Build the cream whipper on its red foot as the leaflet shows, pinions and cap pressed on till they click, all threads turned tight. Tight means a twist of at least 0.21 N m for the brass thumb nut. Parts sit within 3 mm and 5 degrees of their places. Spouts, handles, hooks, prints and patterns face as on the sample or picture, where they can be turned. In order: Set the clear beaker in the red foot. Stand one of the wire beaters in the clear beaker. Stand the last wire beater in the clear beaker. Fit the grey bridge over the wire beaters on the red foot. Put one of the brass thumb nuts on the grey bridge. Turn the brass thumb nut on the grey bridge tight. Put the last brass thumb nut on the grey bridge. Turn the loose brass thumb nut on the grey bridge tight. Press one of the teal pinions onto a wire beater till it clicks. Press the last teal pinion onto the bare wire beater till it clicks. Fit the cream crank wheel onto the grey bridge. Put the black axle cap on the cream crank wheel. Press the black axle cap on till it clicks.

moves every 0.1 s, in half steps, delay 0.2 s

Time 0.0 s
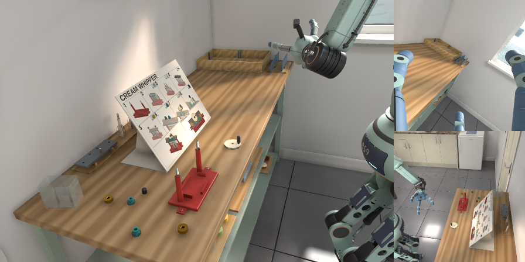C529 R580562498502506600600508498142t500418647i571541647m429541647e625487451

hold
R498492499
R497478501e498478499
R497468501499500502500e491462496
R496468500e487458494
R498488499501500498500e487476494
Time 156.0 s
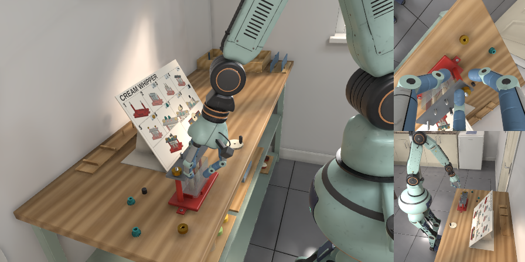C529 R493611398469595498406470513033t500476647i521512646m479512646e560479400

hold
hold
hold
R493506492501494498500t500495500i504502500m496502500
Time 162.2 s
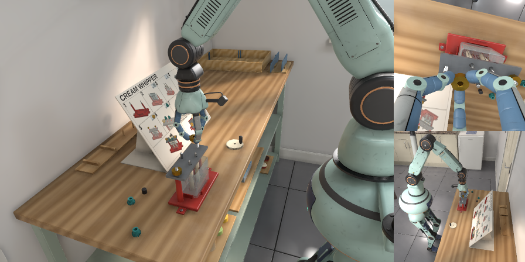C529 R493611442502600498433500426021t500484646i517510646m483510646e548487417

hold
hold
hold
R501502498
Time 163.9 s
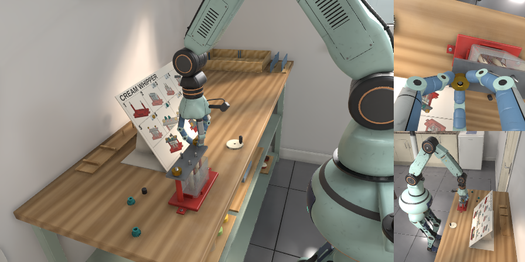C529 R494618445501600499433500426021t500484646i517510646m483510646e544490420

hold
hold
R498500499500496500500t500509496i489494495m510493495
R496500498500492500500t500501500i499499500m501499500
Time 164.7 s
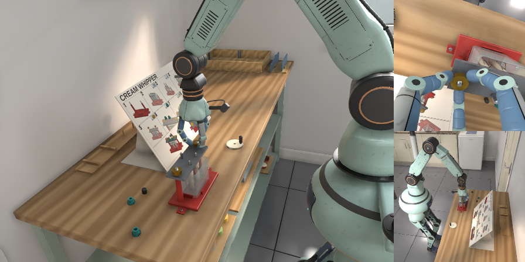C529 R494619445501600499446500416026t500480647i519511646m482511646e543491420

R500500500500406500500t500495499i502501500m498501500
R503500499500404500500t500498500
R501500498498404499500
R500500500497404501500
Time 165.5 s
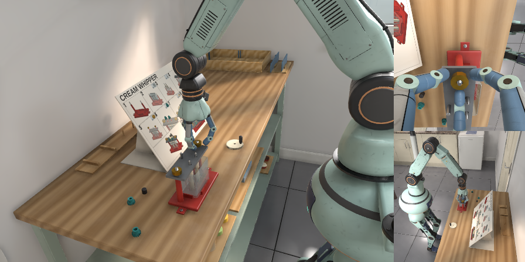C529 R493619445502600499572498430035t500474646i522513646m478513646e543491420

hold
hold
R500498500500504500500t500504500i497498500m503498500
R500500500500508500500
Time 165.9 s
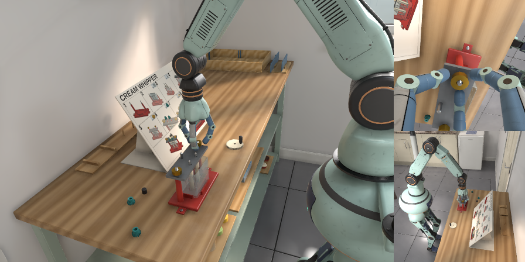C529 R493619445502600499578498437035t500475646i522513646m478513646e543491420

R500500500500516500500i497498500m503498500
R500500500500530500500t500504500i497498500m503498500
R500500500500562500500i497498500m503498500
R500500500500594500500t500504500i496498500m503498500
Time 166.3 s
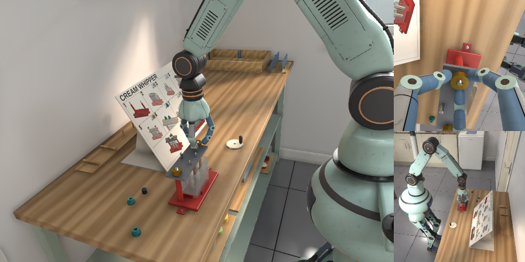C529 R493619445502600499569498427027t500479646i519511646m481511646e543491420

R500500500501608498500t500499500i501500500m504498500
R500500500501608498500m504498500
R501500498503608499500t500504499i495497498m503498499
R500500500502608501500t500511496i486493494m509494495
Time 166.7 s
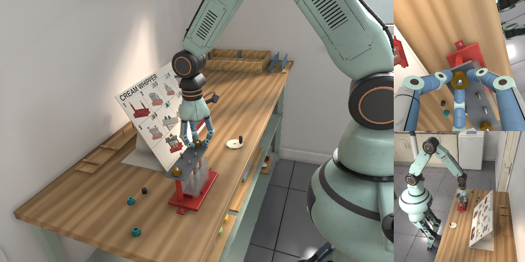C529 R493619445502600499500499400025t500478647i519510647m484510647e543491420

R500500500502610501500t500516493i480490490m515489490
R500500500500612500500t500517492i482490490m516488489
R500500500500610500500
R500500500500608500500m515488490
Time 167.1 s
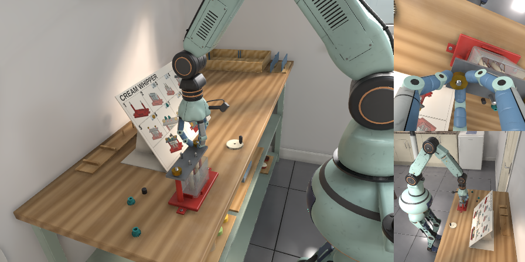C529 R493619445502600499427501431021t500481646i515509646m486510646e543491420

R500500500501610498500
R501500498501610498500m515487490
R501500498502610501500
R501500498502608501500i485489491
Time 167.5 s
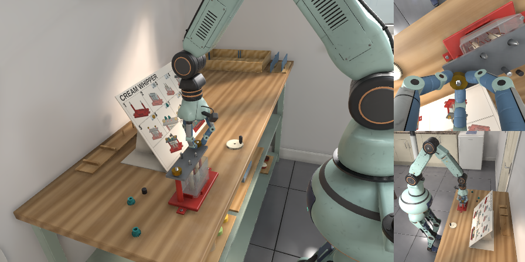C529 R493619445502600499400502506020t500481646i515509646m486510646e543491420

R501500498500610500500
R501500498500610500500
R501500498503610499500
R501500498503608499500m515486489
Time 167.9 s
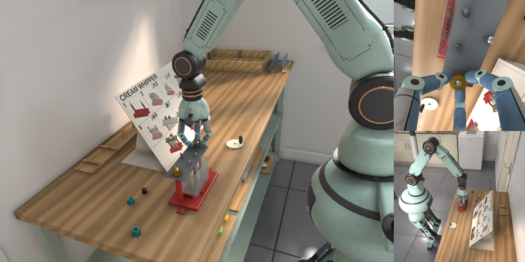C529 R493619445502600499436502577020t500481646i515509646m485510646e543491420

R499500497500612500500
R499500497500612500500
R499500497502610501500
R499500497503610499500
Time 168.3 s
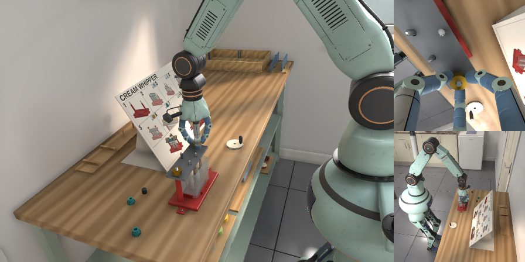C529 R494619445502600499512501599021t500481646i515510646m485510646e543491420

R499500497503610499500i486488492m515485489
R499500497502610501500
R497500496502608501500
R496500498500610500500
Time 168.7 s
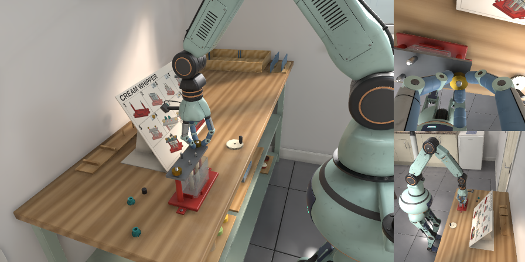C529 R494619445502600499581499559021t500481646i515510646m485510646e543491420

R496500498500610500500
R496500498502602501500
R498500499502564501500
hold
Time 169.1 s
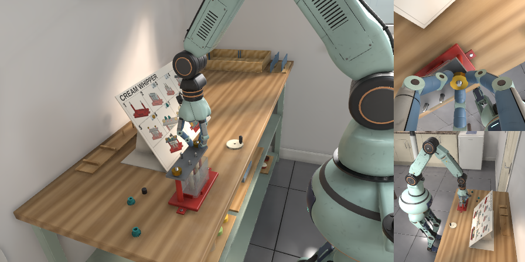C529 R494619445502600499599498483021t500481646i516510646m485510646e543491420

hold
R496500500500500500500
hold
hold
R500500500500500500500i486488491m514484490
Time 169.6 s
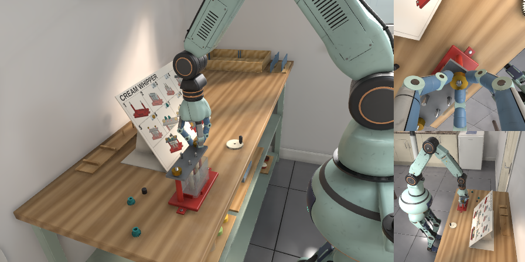C529 R494619445502600500596498473021t500481646i516510646m485510646e543491420

hold
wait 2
R497500501500496500500t500513494i488490493m512487491
R497500501500486500500t500506498i495496498m505494497
R497498501498450499500t500499500i501500500m499500500
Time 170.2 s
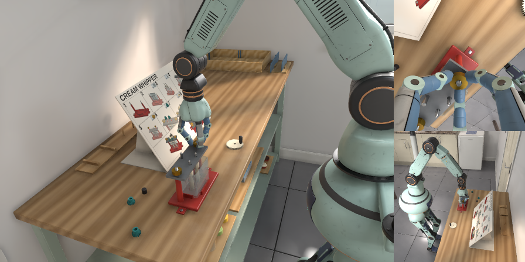C529 R494619445502600500596498473021t500481646i516509646m485509646e543491420

R497500501498414499500t500497500i503501500m498501500
R498500499497398501500t500495500i504501500m497502500
R498500499497396501500i503501500m498502500
R500500500500398500500
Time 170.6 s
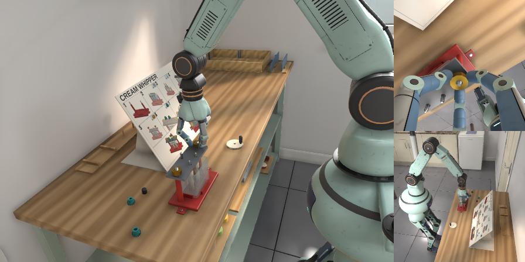C529 R494619445502600499598498517026t500479647i518511646m482510646e543491420

R500500500500394500500
R500500500498394499500i501500500m499501500
R500500500498396499500i501500500m498501500
R500500500497396501500i501500500
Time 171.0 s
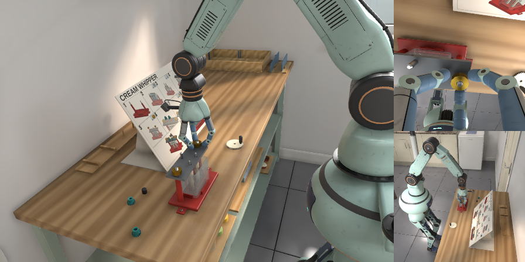C529 R493619445502600500558499581031t500475647i520512647m481512647e543491420

R500500500497396501500i501501500m498500500
R502500501500396500500
R500500500500398500500
R500500500497394501500t500499500
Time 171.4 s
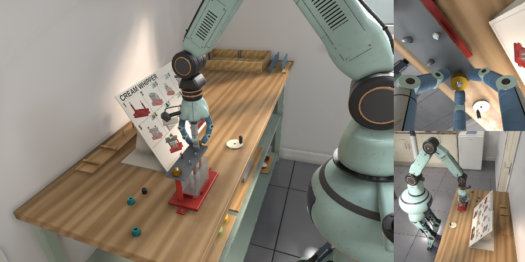C529 R493619445502600499484501599034t500475647i521512647m479513647e543491420

R500500500498396499500
R500500500500396500500
R500500500498394499500
R500500500498396499500
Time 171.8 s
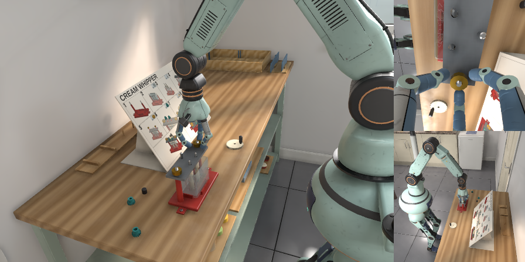C529 R493619445502600499419502559035t500474647i522513647m478513647e543491420

R500500500497396501500
R500500500499394502500
R500500500500396500500
R500500500500396500500
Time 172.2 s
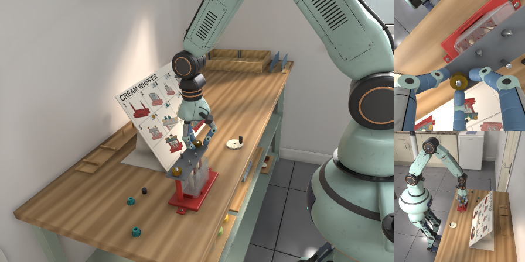C529 R493619445502600499401501484035t500474647i522513647m478513647e543491420

R500500500498398499500
R500500500498396499500
R500500500500396500500
R500500500499394502500
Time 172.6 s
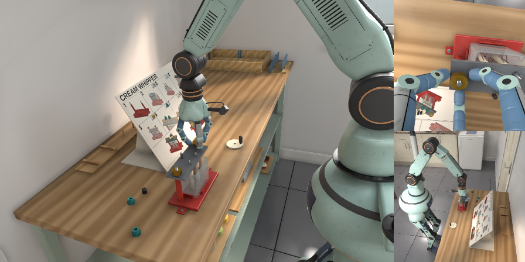C529 R493619445502600499440500420035t500474647i522513647m478513647e543491420

R500500500497396501500
R500500500498398499500
R500500500500398500500
R500500500500394500500
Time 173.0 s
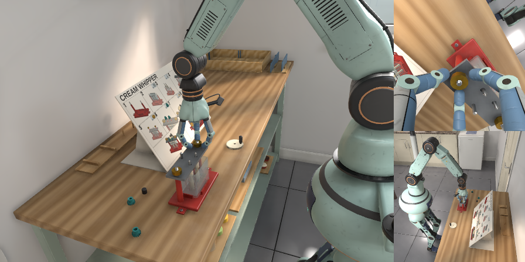C529 R493619445502600499514499401035t500474647i522513647m478513647e543491420

R500500500500404500500
R500500500500438500500
hold
hold
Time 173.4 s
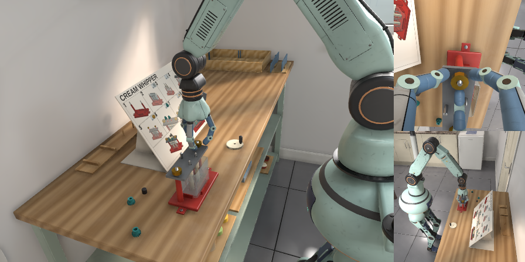C529 R493619445502600500576498435035t500474647i522513647m478513647e543491420

R500500500500500500500
hold
Rt500505500i496497500m504497500
R500500500500504500500
R500500500500508500500t500505500i496497500m504498500
R500500500500516500500t500505500i495497500m505498500
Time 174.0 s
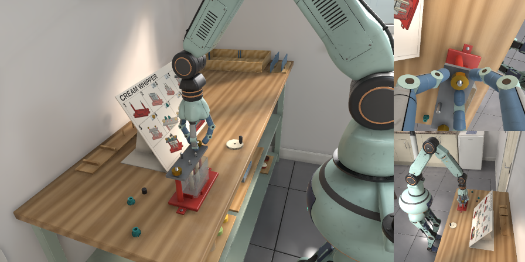C529 R493619445502600500578498438030t500477647i520512647m480511647e543491420

R500500500500530500500t500505500i499500500m505498500
R500500500500562500500t500501499i498499499m501499499
R500502500500592500500t500506497i490496496m507495496
R500502500500608500500t500511495i484492492m512491493
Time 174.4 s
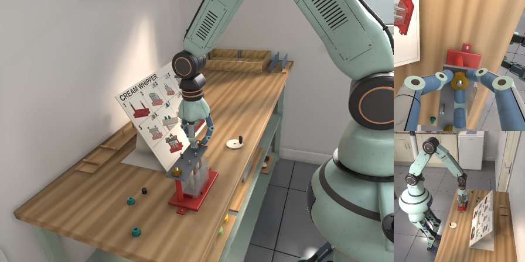C529 R493619445502600500566498425024t500481647i519510647m484510647e543491420

R500500500502610501500t500513494i482491491m515490492
R500500500503610499500t500514494i481491490m516489491
R498500499501610498500t500515493i480490489m518488489
R498500499500610500500
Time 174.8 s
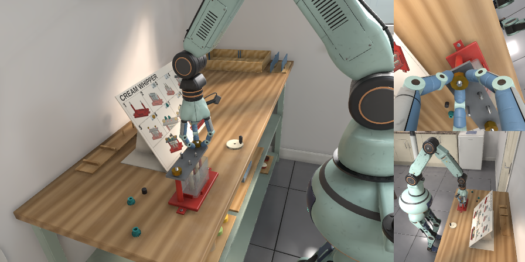C529 R494619445502600499493500400021t500482646i517509647m484510646e543491420

R500500500502610501500m517488490
R500498500502612501500m516488490
R500500500500610500500
R500500500500608500500
